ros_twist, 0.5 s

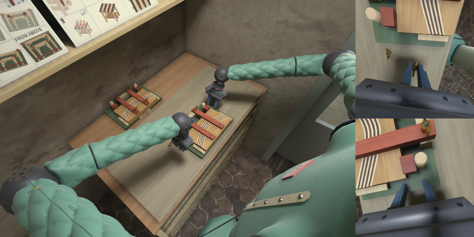R 654 -384 45, -6 37 -93, 99 16 0, 40. L 539 -44 102, 0 0 -100, -100 1 0, 15. Base. Camera 199 224 914, 48 -36 -80, -66 -75 -5

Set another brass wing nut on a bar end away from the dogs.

right_twist: {linear: {x: 0.000, y: 0.000, z: 0.000}, angular: {x: 0.00, y: 0.00, z: 0.00}}
right_gripper: {position: 0.040}
left_twist: {linear: {x: -0.063, y: -0.249, z: 0.041}, angular: {x: 0.01, y: 0.02, z: 0.91}}
left_gripper: {position: 0.000}
cmd_vel: {linear: {x: 0.000, y: 0.000}, angular: {z: 0.000}}
